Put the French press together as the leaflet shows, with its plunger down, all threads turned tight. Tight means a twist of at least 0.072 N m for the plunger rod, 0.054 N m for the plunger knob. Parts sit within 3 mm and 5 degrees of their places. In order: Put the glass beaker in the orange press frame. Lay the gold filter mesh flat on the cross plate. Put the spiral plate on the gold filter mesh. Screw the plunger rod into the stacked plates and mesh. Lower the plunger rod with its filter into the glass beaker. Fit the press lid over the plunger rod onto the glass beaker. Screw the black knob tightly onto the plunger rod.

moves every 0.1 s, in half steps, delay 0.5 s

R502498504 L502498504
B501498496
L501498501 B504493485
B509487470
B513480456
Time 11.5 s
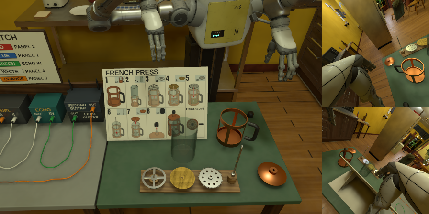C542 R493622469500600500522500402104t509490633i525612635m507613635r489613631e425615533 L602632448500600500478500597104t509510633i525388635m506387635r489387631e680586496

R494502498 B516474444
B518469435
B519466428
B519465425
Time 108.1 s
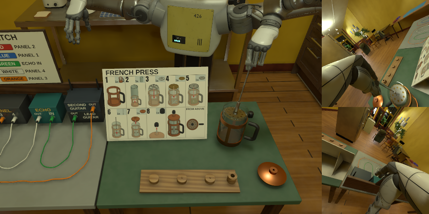C542 R412622504500600500470500405104t509490633i525612635m507613635r489613631e385615593 L572624430495599485552516584000t518458622i519442623m507451568r489453560e670588483

L501558501t501474485
L501554501t501474485
L501542501t501474485
L500532503t501474485
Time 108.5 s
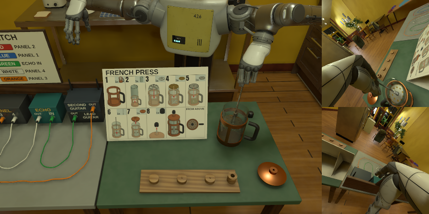C542 R412622504500600500470500404104t509490633i525612635m507613635r489613631e385615593 L568636425503600497553501585000t518458622i519442623m507451568r489453560e664594471

L500520503t501474485
L501512501t501474485
Lt501474485
Lt501474486
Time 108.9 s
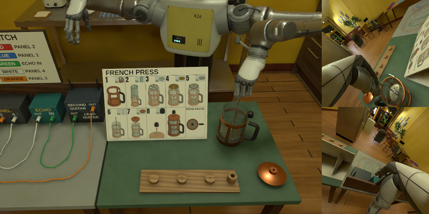C542 R412622504501600500470500404104t509490633i525612635m507613635r489613631e385615593 L568647425503600497553501585000t518458622i519442623m507451568r489453560e664597470

Lt501475486
Lt501475486
L501500501500498500500t501474486
L503496503500490500500t501474486
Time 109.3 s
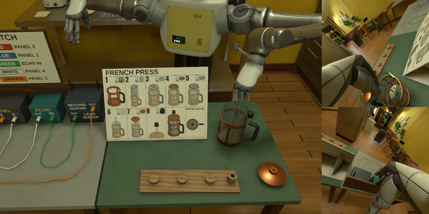C542 R412622504501600500470500404104t509490633i525612635m507613635r489613631e385615593 L568652425503600496553501585000t518458622i519442623m507451568r489453560e664599470

L503492503500474500500t501474486
L501492501501438499500t501474486
L500494503501402499500t501474485
L499494501499384499500t501474485e397508396
L497494503500380497500t500474485e385476403
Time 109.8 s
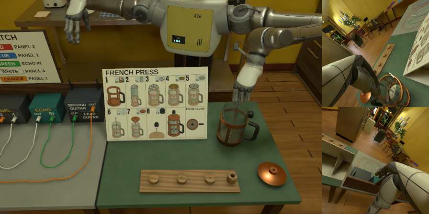C542 R412622504501600500470500404104t509490633i525612635m507613635r489613631e385615593 L568652425503600496551501586000t518458622i519442624m507451568r489453560e664599470

L499494504500378497500t500474486e379444422
L502494504500378497500t500474485e385422446
L502494504501378496500t500474485e393416464
L503494503501378496500t500474485e405416480
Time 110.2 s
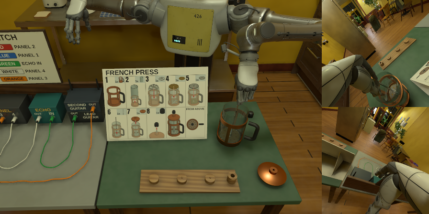C542 R412622504500600500470500405104t509490633i525612635m507613635r489613631e385615593 L568652425504600500503500600000t518458622i519442624m507451568r489453560e657601460

L501496501501378496500t500474485e417418494
L501496501501380499500t500474485e431422506
L501494501500378500500t500474485e451444507
L503494500500378500500t500474485e483484501
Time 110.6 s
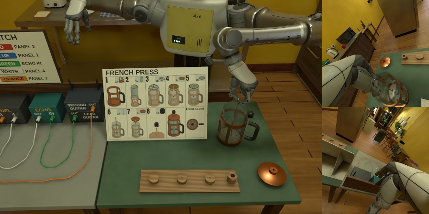C542 R412622504500600500470501404104t509490633i525612635m507613635r489613631e385615593 L568652426502600504419500558000t518458622i519442624m507451568r489453560e630587444

L503496500500380500500t500474485
L503498500501388501500t500474485
L503504500501426501500t500474485e523516501
L501508501500478503500t500474485
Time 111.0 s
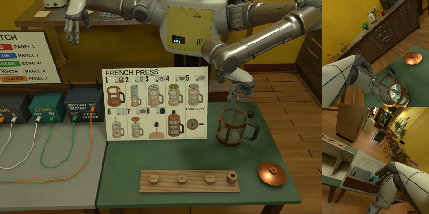C542 R412622504500600500470501404104t509490633i525612635m507613635r489613631e385615593 L568652426500600505401501486000t518458622i519442624m507451568r489453560e618575443

L500506503500538503500t500474485
L500504503500582500500t500475486
L501504501500604500500t500475486e467482498
L501502501500610500500t500475486
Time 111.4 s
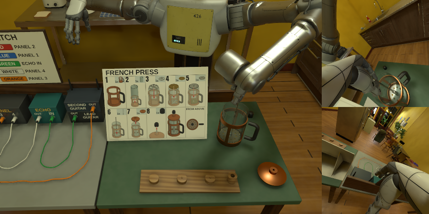C542 R412622504501600500470500404104t509490633i525612635m507613635r489613631e385615593 L567652426497600504442501418000t518458622i519442624m507451568r489453560e619575444

L503502503500610500500t500475486
L504502501500610500500t500475486e502476513
L504502501500610500500t500475486
L501502501499610499500t500475486
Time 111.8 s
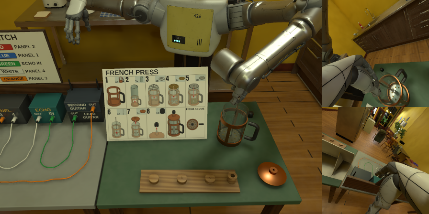C542 R412622504501600500470500404104t509490633i525612635m507613635r489613631e385615593 L568653426498600505414501450000t518458621i519442623m507451568r489453560e616573444

L503502500499608499500t500475486e549486530
L504502501500608500500t500475486
L504502501500610500500t500475486
L503502500500610500500t500475486
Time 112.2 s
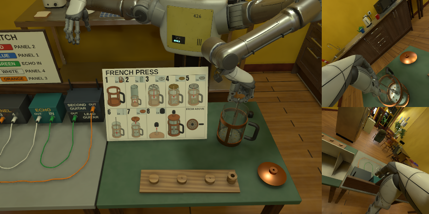C542 R412622504501600500470501404104t509490633i525612635m507613635r489613631e385615593 L568653426501600505401501517000t518458621i519442623m507451568r489453560e616569445

L503502500500608500500t500475486
L503502503500608503500t500475486
L503502503500610503500t500474486
L504502501499602501500t500475486
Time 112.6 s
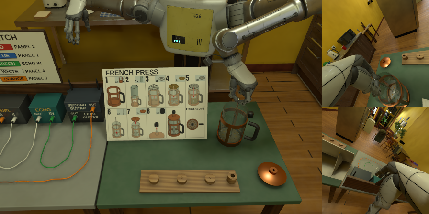C542 R412622504501600500470501404104t509490633i525612635m507613635r489613631e385615593 L568653425505600502450501587000t518458621i519442623m507451568r489453560e631566454

L504496498t500475486
L503490500499500504500t500475486e503496508
L500490503500446503500t500475486e463472472
L499492504500408500500t500475486e423460439
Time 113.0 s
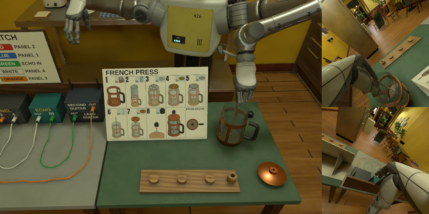C542 R412622504501600500470500404104t509490633i525612635m507613635r489613631e385615593 L568653425506600499516500599000t518458621i519442623m507451568r489453560e648571464

L499494501500386500500t500475486e392458420
L499496501499380499500t500475486
L501498501500378497500t500475486e374470425
L503498503500378497500t500475486e380476439
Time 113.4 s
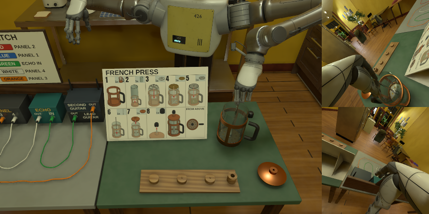C542 R412622504500600500470501404104t509490633i525612635m507613635r489613631e385615593 L568652425504600498534501594000t518458622i519442624m507451568r489453560e655574470

L502496504500378497500t500475486
L500496503500380497500t500475486e420510458
L501498501501380499500t500475486
L501498501501380499500t499475486e461526471
